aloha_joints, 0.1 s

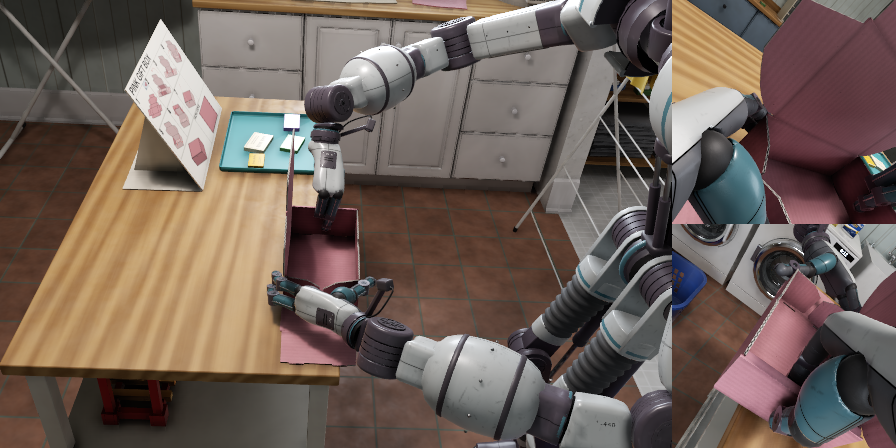R joints 59 47 -63 101 87 -59 -51, 606 -123 885, 8 0 -100, 1 100 1, 0, tips 22 48 153, 24 78 154, 9 55 77. L joints 19 37 -27 100 96 -32 18, 611 85 891, -6 -95 -31, -100 5 6, 119, tips 22 35 140, 30 -149 140, 6 -150 141. Torso joints 549. Base. Camera 647 1052 1772, -4 -79 -61, -100 1 6
[0.339, 0.648, -0.463, 1.737, 1.668, -0.560, 0.321, 1.00, 0.022, 0.035, 0.140, 0.030, -0.149, 0.140, 0.006, -0.150, 0.141, 1.023, 0.825, -1.105, 1.759, 1.511, -1.032, -0.897, 0.00, 0.022, 0.048, 0.153, 0.024, 0.078, 0.154, 0.009, 0.055, 0.077, 0.549, 0.000, 0.000, 0.000]

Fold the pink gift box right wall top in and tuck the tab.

[0.344, 0.648, -0.464, 1.736, 1.667, -0.561, 0.324, 1.00, 0.022, 0.034, 0.141, 0.030, -0.149, 0.141, 0.006, -0.150, 0.141, 1.021, 0.817, -1.110, 1.743, 1.513, -1.035, -0.902, 0.00, 0.022, 0.049, 0.152, 0.024, 0.078, 0.154, 0.009, 0.055, 0.083, 0.548, 0.000, 0.000, 0.000]
